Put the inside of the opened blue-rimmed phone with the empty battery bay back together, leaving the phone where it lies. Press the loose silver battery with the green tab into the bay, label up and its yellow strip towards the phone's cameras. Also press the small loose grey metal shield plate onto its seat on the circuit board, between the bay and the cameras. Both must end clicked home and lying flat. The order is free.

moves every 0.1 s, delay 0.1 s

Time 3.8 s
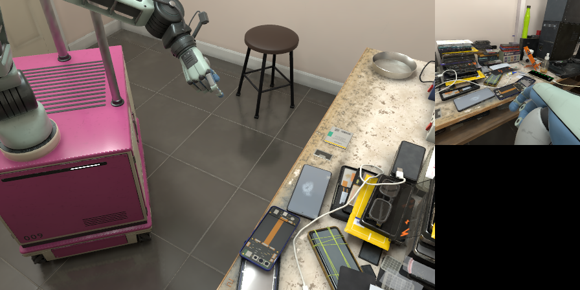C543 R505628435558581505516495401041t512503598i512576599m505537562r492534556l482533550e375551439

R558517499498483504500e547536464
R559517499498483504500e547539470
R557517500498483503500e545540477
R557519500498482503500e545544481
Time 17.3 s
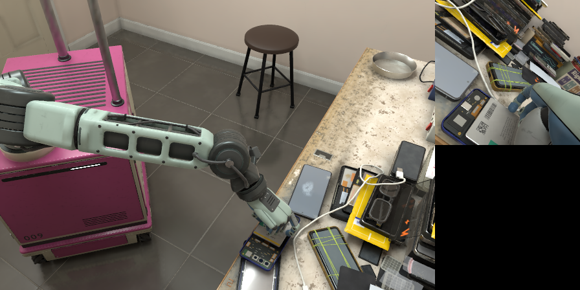C543 R532667361505600503583497445036t514506596i513572597m505538553r491536547l482535543e404609386

R500501500502500498500
R499499500
hold
hold
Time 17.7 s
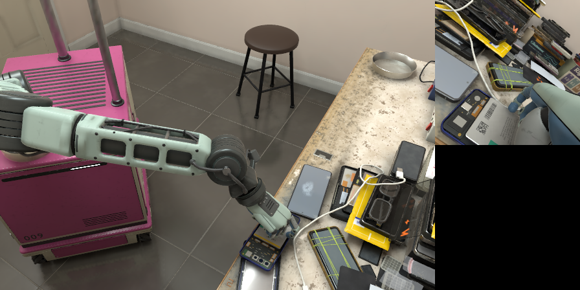C543 R533668361508600506583497445036t514506596i513572597m505538553r491536547l482535543e403610385

hold
R499499501
R499500501
R499501500
R499501500
R499501501
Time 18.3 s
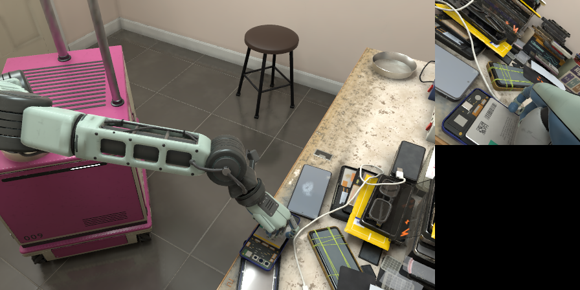C543 R532668361508600506583497445036t514506596i513572597m505538553r491536547l482535543e403610385

R499501501
R500501500
R500501500
R499498501
